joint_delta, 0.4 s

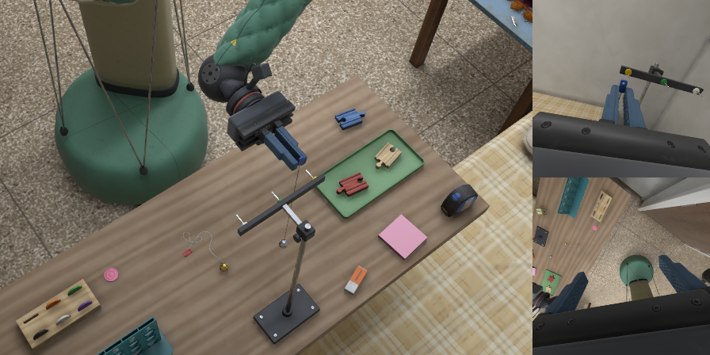R joints 118 14 -84 72 -67 109 -117, 792 63 579, 0 0 -100, 0 -100 0, 110. L joints -21 132 3 129 19 -86 -47, 712 567 362, 71 71 -2, 71 -70 5, 9. Torso joints 612. Camera 1319 545 1312, -51 -2 -86, -13 99 5

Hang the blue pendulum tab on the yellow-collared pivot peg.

R500501500501500500500500 L489508502495491491486491
